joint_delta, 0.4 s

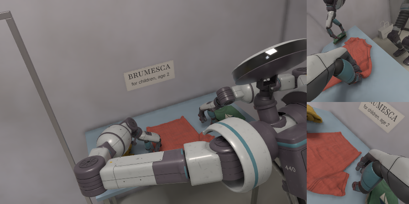R joints 101 51 -86 130 40 -76 71, 623 -96 88, 0 -1 -100, 98 20 0, 44, tips 21 25 153, 30 90 155, 5 90 155. L joints 105 65 -94 102 117 -59 -71, 623 276 27, -1 -1 -100, 9 100 -1, 0, tips 21 -46 154, 30 -64 155, 6 -61 153. Torso joints 421. Base. Camera -385 609 1030, 80 -30 -53, -42 -90 -13

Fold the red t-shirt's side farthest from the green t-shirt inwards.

R527467508423584596337499t501501501i500499499m500500499 L499500500499500500499500t505462483i499525489m501508495 B500500500
